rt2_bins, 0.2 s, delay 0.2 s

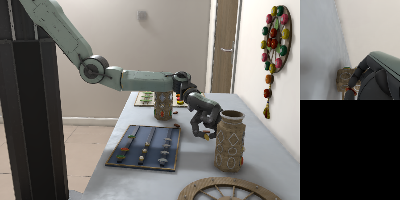R 646 411 52, 51 -57 -64, 83 51 21, 1, tips 22 41 129, 25 70 131, 8 54 76, -14 51 67. Camera 1261 -188 431, -82 50 -29, 52 85 1

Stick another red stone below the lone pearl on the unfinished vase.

0 140 136 125 106 125 147 255 128 128 128 128 128 128 128 128 128 128 128 128
